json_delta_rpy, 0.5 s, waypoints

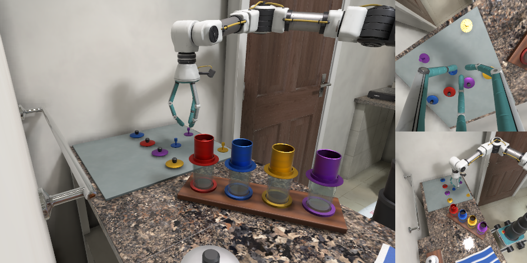R 573 -518 1021, -1 0 -100, 87 50 -1, 23, tips 0 -18 200, 16 9 200, -15 9 200. Base. Camera 1043 194 1310, -55 -76 -35, -81 58 1

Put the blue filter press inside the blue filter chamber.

{"arm": {"position": {"x": 18.8, "y": -53.3, "z": -43.5}, "rotation": {"roll": -0.2, "pitch": -0.5, "yaw": 0.0}, "grip": 0.14, "thumb": {"thumb_x": 0.0, "thumb_y": -0.1, "thumb_z": -0.3}, "index": {"index_x": -0.5, "index_y": -0.2, "index_z": -0.1}, "middle": {"middle_x": 0.1, "middle_y": 0.1, "middle_z": -0.3}}, "base": {"forward": -0.2, "left": 0.1, "turn_left": 0.0}}
